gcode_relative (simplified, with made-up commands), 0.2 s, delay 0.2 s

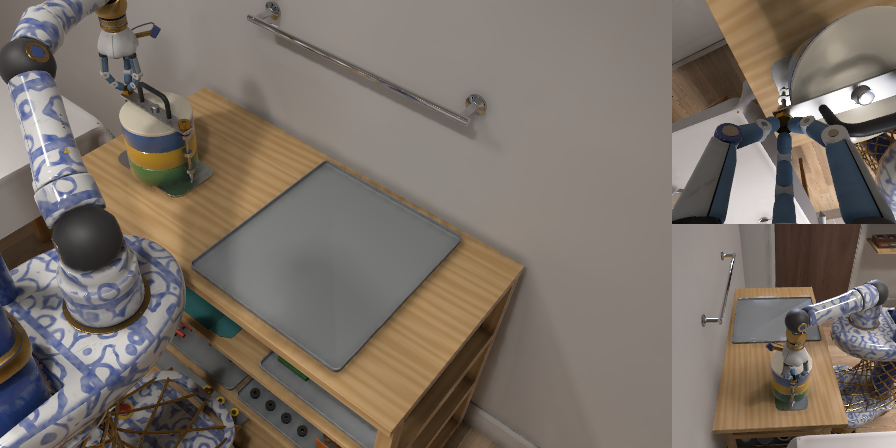R 463 422 206, 1 0 -100, -78 -63 0, 11, tips 0 -14 146, 11 7 147, -11 7 147. Base. Camera -299 -773 1121, 57 41 -71, 63 -78 5

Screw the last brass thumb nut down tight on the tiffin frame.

G91 G1 X-0.2 Y-0.1 Z1.3 A0.0 B0.0 C0.0 S16.4
